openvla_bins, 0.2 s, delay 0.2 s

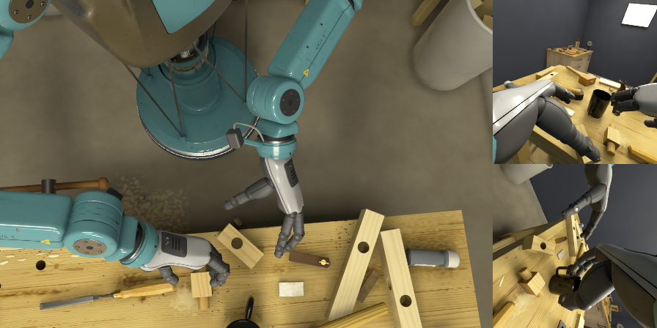R -88 188 743, 4 66 75, 100 -9 2, 51, tips 15 14 124, 21 79 125, 4 80 125. L 15 107 757, -52 68 51, -75 -65 10, 96, tips 15 12 123, 21 -106 124, 4 -106 125. Camera 911, 0 -16 -99

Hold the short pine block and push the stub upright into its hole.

128 130 141 128 128 128 135 128 128 128 128 128 128 128 128 128 128 130 141 128 128 128 255 128 128 128 128 128 128 128 128 128
